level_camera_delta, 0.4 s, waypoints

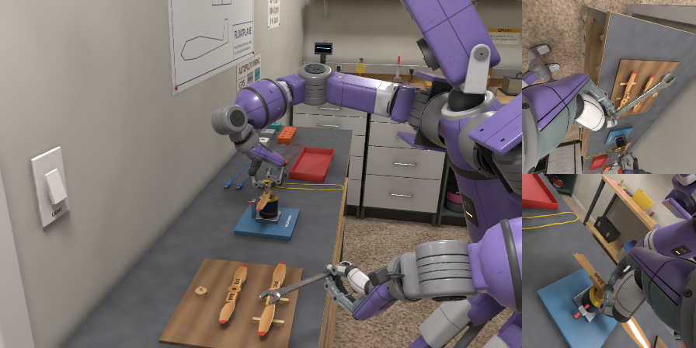R 24 478 1175, 0 100 0, 98 0 22, 6, tips 19 32 106, 18 60 108, 7 45 63, -10 43 56. L 122 434 692, -53 0 84, 0 -100 0, 0, tips 16 -40 124, 24 -54 125, 6 -53 124, -10 -38 58. Base. Camera 583, 0 35 94, 100 -1 0

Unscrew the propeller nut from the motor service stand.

R498500500500596500503t500498500i499502500m500500501r500500501 L500500500500500500500t502475489i497512495m499511494r500500500 B500500500
